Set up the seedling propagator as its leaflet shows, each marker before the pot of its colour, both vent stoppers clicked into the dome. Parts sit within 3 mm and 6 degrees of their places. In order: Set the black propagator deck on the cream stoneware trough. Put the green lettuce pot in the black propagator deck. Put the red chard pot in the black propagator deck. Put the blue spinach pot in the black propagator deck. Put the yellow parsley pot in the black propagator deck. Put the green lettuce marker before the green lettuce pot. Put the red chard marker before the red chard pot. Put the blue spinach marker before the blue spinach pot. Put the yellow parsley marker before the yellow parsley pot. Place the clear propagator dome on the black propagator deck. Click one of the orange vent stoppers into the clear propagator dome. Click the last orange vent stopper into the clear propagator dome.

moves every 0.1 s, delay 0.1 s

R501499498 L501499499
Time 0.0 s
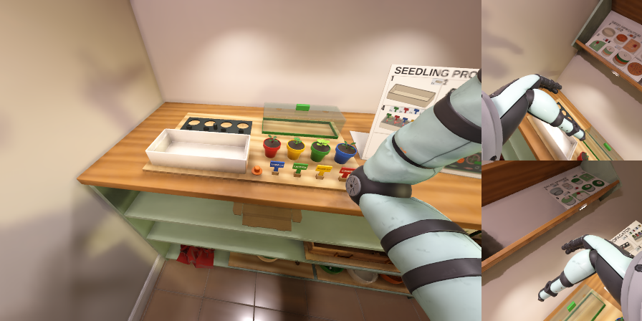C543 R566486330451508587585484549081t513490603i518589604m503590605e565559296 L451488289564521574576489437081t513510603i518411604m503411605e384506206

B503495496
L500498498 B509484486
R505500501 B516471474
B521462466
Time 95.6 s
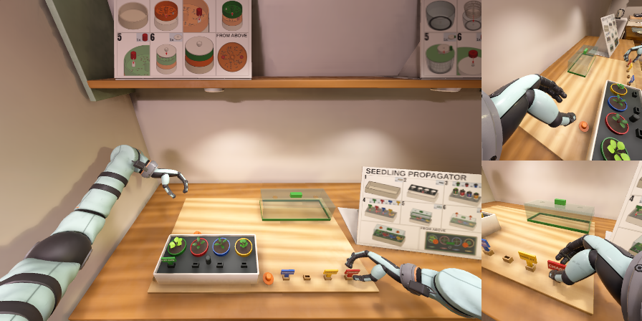C530 R587634313434575501502500600022t513522604i518557606m503557605e638564230 L445599360545576452437489423032t512483604i518439605m504438605e410582293

hold
hold
R499498499t500505500i500494500m500496500
hold
Rt500505500i500494500m500496500
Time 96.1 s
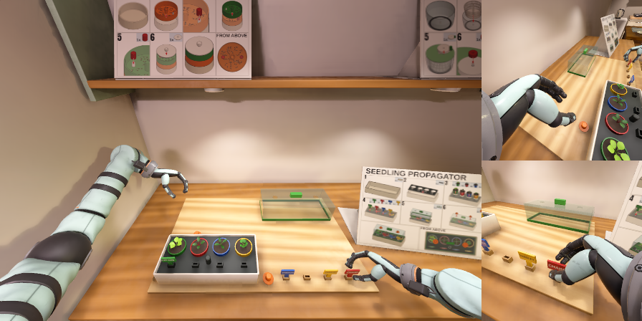C530 R587634313434575501502500600018t513524604i518554606m503555605e638565230 L445599360545576453437489423032t512483604i518439605m504438605e410582293

Rt500504500i500493499m500495500
Rt500504500i500494499
Rt500504500i500494500m500495500
Rt500504500i500496500m500495500
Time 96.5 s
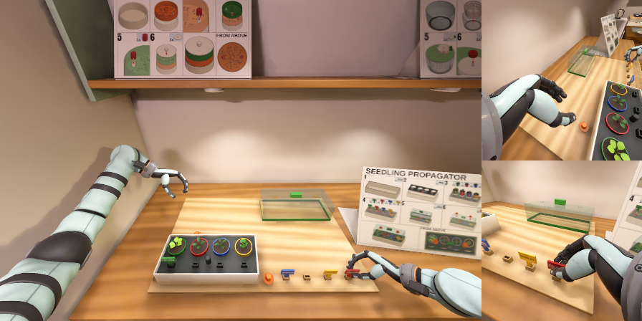C530 R587634313434575501502500600006t513530604i518546605m503550605e638565230 L445599360545576453437489423032t512483604i518439605m504438605e410582293

Rt500504500i500496500m500495500
Rt499500500i500499500m500495500
Rt500502499i499498499m500500499
Rt500507498i499495498m500500499
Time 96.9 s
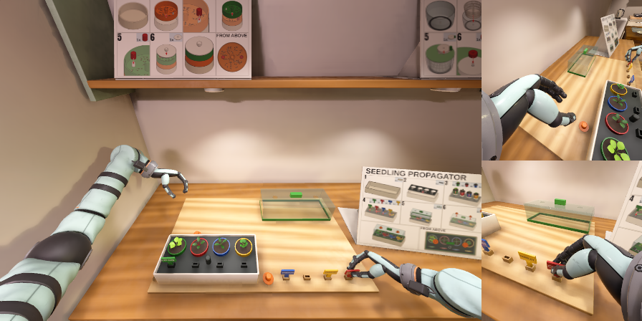C530 R587634313434575501502500600002t513530605i518545606m503545606e638565230 L445599360545576453437489423032t512483604i518439605m504438605e410582293

Rt501512496i499493497m500499499
R500494499t501513496m500497499
R499485499t501511496i499492497
R498477498
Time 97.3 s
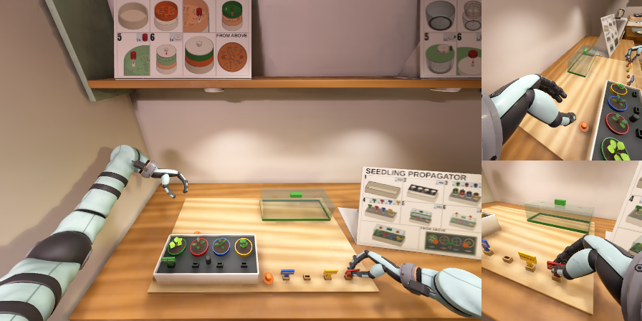C530 R587632313434575501502500600000t513532604i518544605m503546605e638562230 L445599360545576452437489423032t512483604i518439605m504438605e410583293

R495472498
R491465500i500492497
R486457501500501500500
R480461503500500500500e494465511
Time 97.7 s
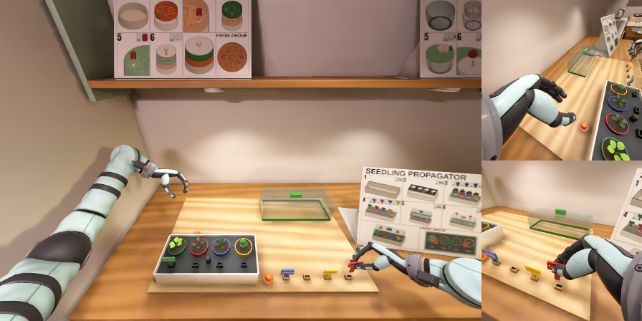C530 R585619314435576502502500600000t513532604i517544606m503546605e637547232 L445599360545576452437489423032t512483604i518439605m504438605e410582294

R476475506e496483514
R476484508e499496513
R476487509e501506512
R469491513e503524517
